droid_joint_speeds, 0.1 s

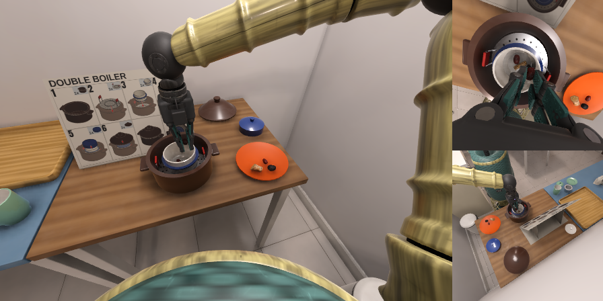R joints 133 17 72 116 -54 -72 68, 516 118 133, 0 -1 -100, 31 -95 1, 15. Torso joints 411. Head -1 44. Camera 132 -1 464, 72 -1 -69, -1 -100 0

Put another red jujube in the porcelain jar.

[0.00, -0.07, 0.00, -0.03, 0.01, 0.04, 0.03, 0.90, 0.000, 0.00, 0.00]
